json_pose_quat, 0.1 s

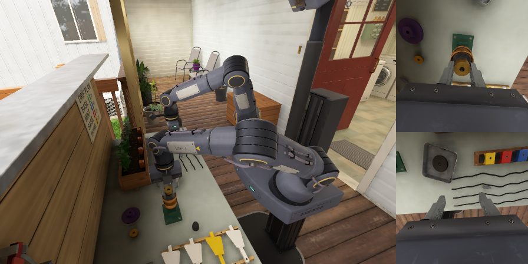R 452 -254 191, 0 0 -100, -1 -100 0, 71. L 534 14 138, 0 0 -100, -100 1 0, 32. Base. Camera 568 536 690, -26 -83 -50, -95 31 -3
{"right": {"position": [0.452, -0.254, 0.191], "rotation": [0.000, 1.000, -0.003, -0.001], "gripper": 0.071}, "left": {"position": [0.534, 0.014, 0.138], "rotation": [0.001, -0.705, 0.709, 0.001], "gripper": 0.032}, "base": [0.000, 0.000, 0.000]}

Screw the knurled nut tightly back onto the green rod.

{"right": {"position": [0.452, -0.254, 0.190]}, "left": {"rotation": [0.000, -0.513, 0.859, 0.001], "gripper": 0.022}}
